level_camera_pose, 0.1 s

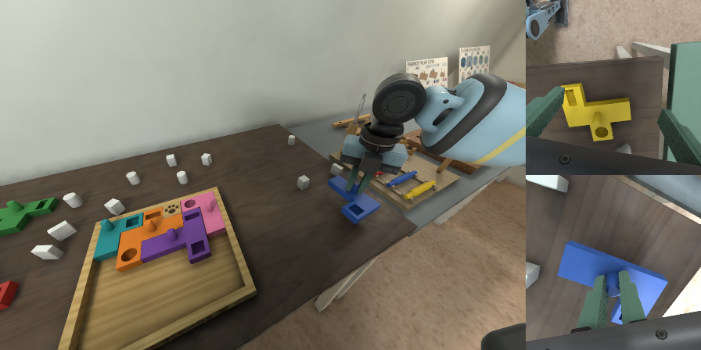R 228 302 311, 0 100 0, 91 0 -42, 15. L -499 257 -166, 0 100 0, -99 0 -16, 110. Base. Head -10 40. Camera 371, 0 65 76, 100 0 0
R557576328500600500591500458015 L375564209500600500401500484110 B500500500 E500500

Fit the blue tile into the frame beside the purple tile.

R548570323500600500590500457000
